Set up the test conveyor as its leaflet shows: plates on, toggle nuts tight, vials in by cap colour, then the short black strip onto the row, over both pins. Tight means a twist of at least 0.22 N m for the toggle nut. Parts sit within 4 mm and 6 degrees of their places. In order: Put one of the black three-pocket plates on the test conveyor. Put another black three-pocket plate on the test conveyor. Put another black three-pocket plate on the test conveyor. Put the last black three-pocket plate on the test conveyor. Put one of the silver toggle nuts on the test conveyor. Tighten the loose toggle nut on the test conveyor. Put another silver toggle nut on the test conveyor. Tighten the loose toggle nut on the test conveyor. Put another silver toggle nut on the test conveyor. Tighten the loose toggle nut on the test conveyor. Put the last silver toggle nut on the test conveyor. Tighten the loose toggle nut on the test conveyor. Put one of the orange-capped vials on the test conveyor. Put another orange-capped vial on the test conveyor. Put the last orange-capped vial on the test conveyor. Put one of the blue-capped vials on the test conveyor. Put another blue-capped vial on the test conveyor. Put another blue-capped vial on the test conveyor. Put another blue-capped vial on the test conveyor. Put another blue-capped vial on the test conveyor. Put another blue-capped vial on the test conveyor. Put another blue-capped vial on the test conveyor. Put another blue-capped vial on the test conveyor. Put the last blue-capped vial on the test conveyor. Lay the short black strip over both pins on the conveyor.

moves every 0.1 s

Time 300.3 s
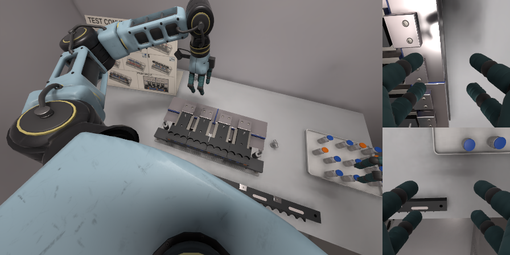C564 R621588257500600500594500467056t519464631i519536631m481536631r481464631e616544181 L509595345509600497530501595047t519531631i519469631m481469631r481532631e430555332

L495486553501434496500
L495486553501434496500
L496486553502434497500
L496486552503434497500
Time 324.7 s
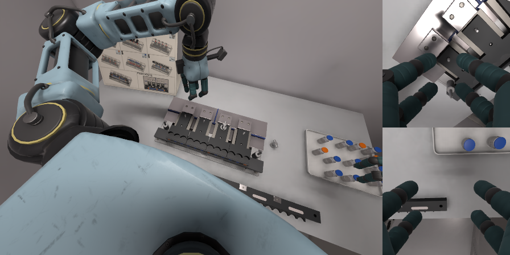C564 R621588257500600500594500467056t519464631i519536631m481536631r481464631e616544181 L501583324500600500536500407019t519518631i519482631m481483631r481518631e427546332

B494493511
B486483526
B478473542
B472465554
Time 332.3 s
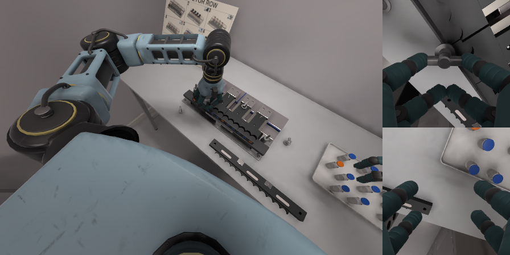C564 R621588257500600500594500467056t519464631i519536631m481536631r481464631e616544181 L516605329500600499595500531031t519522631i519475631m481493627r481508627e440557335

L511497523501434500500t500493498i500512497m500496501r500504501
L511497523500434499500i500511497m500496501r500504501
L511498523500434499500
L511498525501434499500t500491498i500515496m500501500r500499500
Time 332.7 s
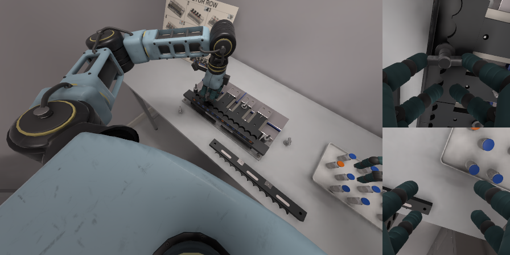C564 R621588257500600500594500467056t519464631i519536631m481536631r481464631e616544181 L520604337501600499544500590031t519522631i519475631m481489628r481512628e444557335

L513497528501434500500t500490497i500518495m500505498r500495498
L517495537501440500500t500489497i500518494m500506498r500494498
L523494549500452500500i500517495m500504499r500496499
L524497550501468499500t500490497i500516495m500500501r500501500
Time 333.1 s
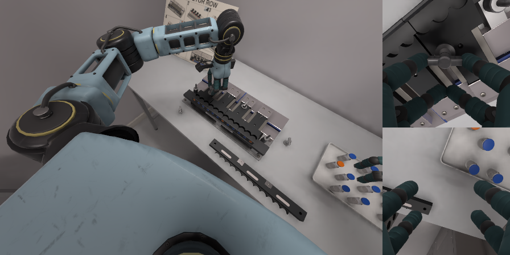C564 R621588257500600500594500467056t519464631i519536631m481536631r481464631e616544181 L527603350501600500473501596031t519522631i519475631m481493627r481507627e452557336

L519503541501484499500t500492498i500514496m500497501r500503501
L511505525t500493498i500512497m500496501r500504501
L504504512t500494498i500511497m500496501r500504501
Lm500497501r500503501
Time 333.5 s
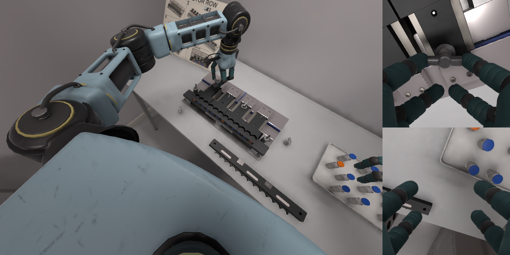C564 R621588257500600500594500467056t519464631i519536631m481536631r481464631e616544181 L532604361501600500460501592031t519522631i519475631m481490628r481511628e459556335

Lt500491498i500514496m500501500r500499500
Lt500488497i500518495m500506498r500494498
Lt500487496i500520493m500508497r500492497
L498500500501500500500t500489497i500519494m500505498r500495498
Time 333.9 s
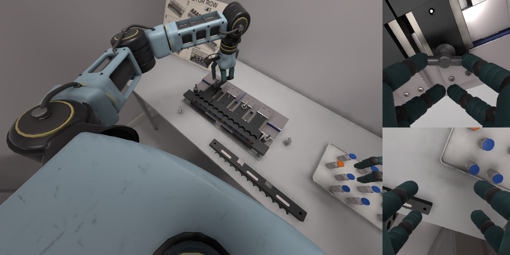C564 R621588257500600500594500466056t519464631i519536631m481536631r481464631e616544181 L532604361501600500460500592031t519522631i519475631m481493627r481508627e459556335

L497500500502500501500t500491497i500516495m500499500r500501500
L497501500502500501500t500492498i500513496m500496501r500504501
L498502500t500494499i500511497m500495502r500505502
L499503500501500500500
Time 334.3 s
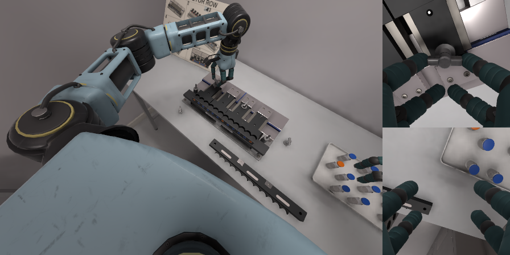C564 R621588257500600500594500467056t519464631i519536631m481536631r481464631e616544181 L532605361500600502460498592031t519522631i519475631m481491628r481510627e459557335

L499504499t500492498i500513497m500499501r500501501
L498505499
L498505499i500512497
L498505500t500493498i500511497m500499500r500501500
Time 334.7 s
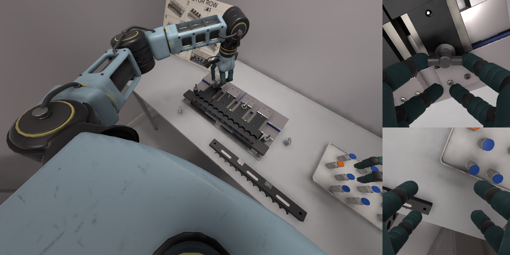C564 R621588257500600500594500467056t519464631i519536631m481536631r481464631e616544181 L532607361500600503460498592031t519522631i519475631m481489628r481511628e459557335

L499505500t500494498i500510497m500498500r500502500
L499504500i500509498m500497501r500503501
Li500510497m500498500r500501500
Lt500491498i500514496m500503499r500497499
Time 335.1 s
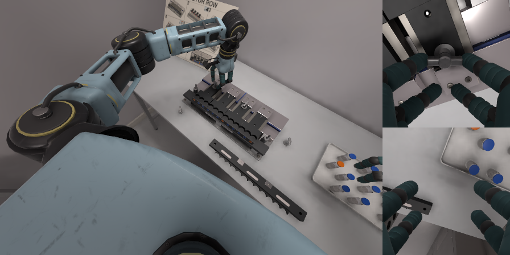C564 R621588257500600500594500467056t519464631i519536631m481536631r481464631e616544181 L532608361500600503460498592031t519522631i519475631m481487629r481513629e459558335

Lt500489497i500517495m500507497r500494497
Lt500488496i500519494m500508497r500493497
Li500518494m500505498
L499500498500510500500t500490497i500516495m500500501r500499500
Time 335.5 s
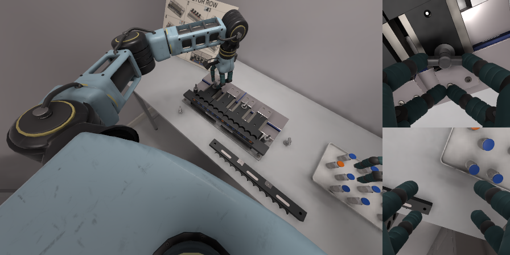C564 R621588257500600500594500466056t519464631i519536631m481536631r481464631e616544181 L532608362500600503460498592030t519522631i519475631m481493626r481508626e459558335

L500500495500529500500t500491498i500515496m500498501r500502501
L500500492500546500500t500492498i500514496m500497501
L499500491500556500500i500513497r500503501
L498500491500559500500t500493498i500512497m500497501r500503501
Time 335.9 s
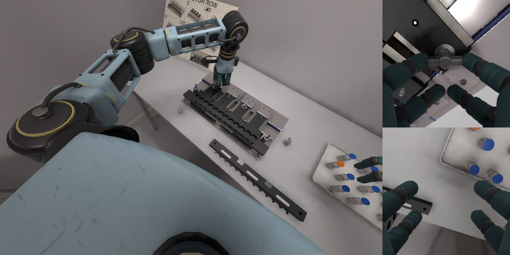C564 R621588257500600500594500467056t519464631i519536631m481536631r481464631e616544181 L532608360501600502504498600031t519522631i519475631m481491628r481509627e458558335

L496500491500559500500
L495500491500559500500t500492498i500513497m500499500r500501501
L493500492500559500500t500491498i500514497m500501500r500499500
L493500494500549500500i500515496m500502499r500498499
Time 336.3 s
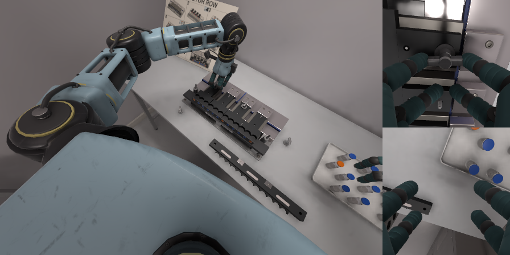C564 R621588257500600500594500466056t519464631i519536631m481536631r481464631e616544181 L531608357502600501568498573031t519522631i519475631m481489628r481511628e456557335

L495500497500530500500
Lt500495499i500507498r500499500
Lt500499500i500499500m500499501r500501501
Lt500502500i500498500m500496501r500504501
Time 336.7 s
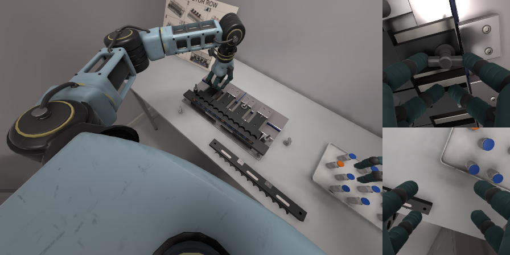C564 R621588257500600500594500466056t519464631i519536631m481536631r481464631e616544181 L530608356503600501585498553032t519523632i519474631m481491628r481510628e455557336

Lt500504500i500496500m500494501r500506501
Lt500507500i500493500m500487502r500513502
Lt500505500i500494500m500487502r500513502
Lt500502500i500499500m500488502r500511502
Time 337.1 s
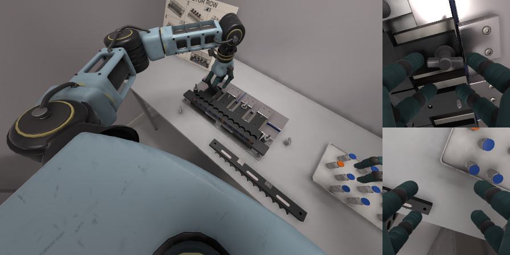C564 R621588257500600500594500467056t519464631i519536631m481536631r481464631e616544181 L530609356503600501585498553044t519529632i519468631m481480630r481521630e455557335

Li500503500r500507501
L498498493496500498500r500504501
L497496482489500495500m500497500
L492494476482500492500
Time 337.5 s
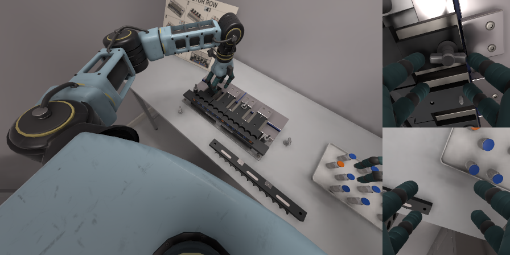C564 R621588257500600500594500467056t519464631i519536631m481536631r481464631e616544181 L530608354505600496585498553042t519529632i519471631m481473631r481527631e453557335

L484494477480500489500m500499500r500501500
L476496485479500488500
L472497494479500488500
L473498505483500490500
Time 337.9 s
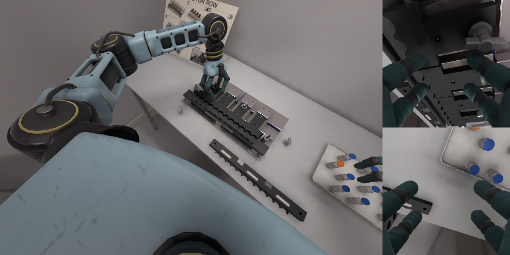C564 R621588257500600500594500467056t519464631i519536631m481536631r481464631e616544181 L524606347518595473585500553042t519529632i519471631m481472631r481528631e443561334

L477498514
L485499520t500499499
L494500524t500499499
L505500523499500500500
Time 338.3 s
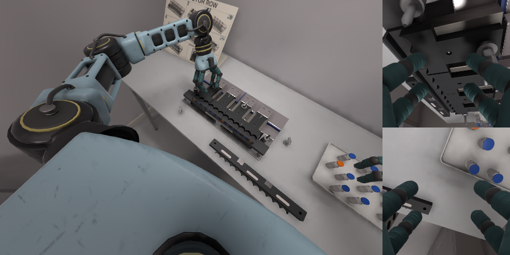C564 R621588257500600500594500466056t519464631i519536631m481536631r481464631e616544181 L518606353523591465585500553040t519527631i519471631m481472631r481528631e440561334

L515500518
L522500509
L524500498t500503501
L521500487t500504501
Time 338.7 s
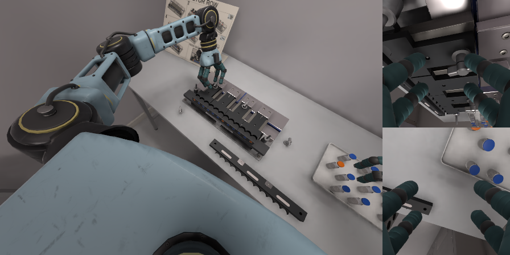C564 R621588257500600500594500467056t519464631i519536631m481536631r481464631e616544181 L525606357522590463585501553039t519526630i519471631m481472631r481528631e449561335

L514500478t500505501
L504500474
L493500475
L483499481
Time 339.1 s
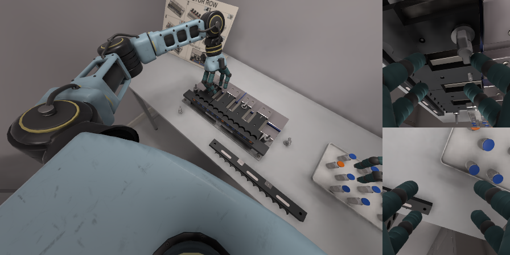C564 R621588257500600500594500467056t519464631i519536631m481536631r481464631e616544181 L527606350522591465585500553045t519532631i519471631m481472631r481528631e447562334

L476499490t499498500
L474500500t499496500
L477500511t500495499
L484500519t500494499
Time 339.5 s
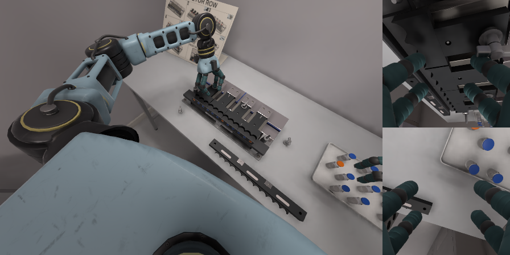C564 R621588257500600500594500466056t519464631i519536631m481536631r481464631e616544181 L520606349523591464585500553044t518531631i519471631m481472631r481528631e439562334

L493500524t501495499
L504501524
L514501519
L521500510t500502501
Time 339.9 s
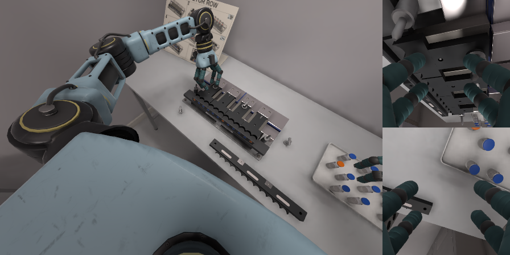C564 R621588257500600500594500466056t519464631i519536631m481536631r481464631e616544181 L521606356522590464585500553037t518524630i519471631m481472631r481528631e444561334

L524500499t500504501
L521499488
L515499479t500506501e504499500
L505499475t500505501
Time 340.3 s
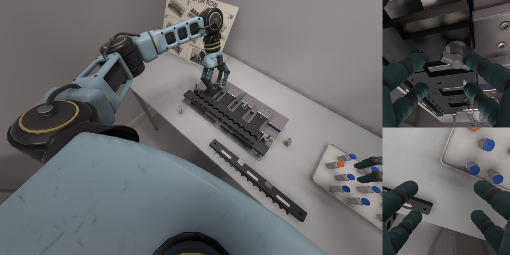C564 R621588257500600500594500467056t519464631i519536631m481536631r481464631e616544181 L528607354522591464585500553041t519528631i519471631m481472631r481528631e449561334

L494500474
L484500480
L477500488
L475500499t500497500
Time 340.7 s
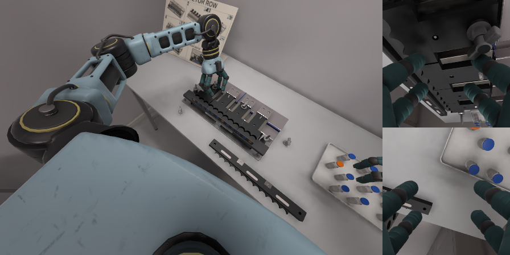C564 R621588257500600500594500467056t519464631i519536631m481536631r481464631e616544181 L524607347523591465585500553046t519533632i519471631m481472631r481528631e442562334

L476500510t500495499
L483500519
L492500525t500495499
L503500525
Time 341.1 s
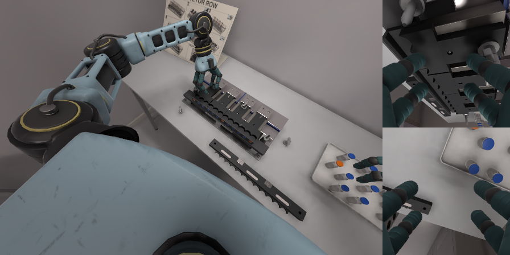C564 R621588257500600500594500466056t519464631i519536631m481536631r481464631e616544181 L519607353522591464585500553040t518527631i519471631m481472631r481528631e440561334

L514500520
L521500510
L524500499t500503501
L521500488506500503500t500505501
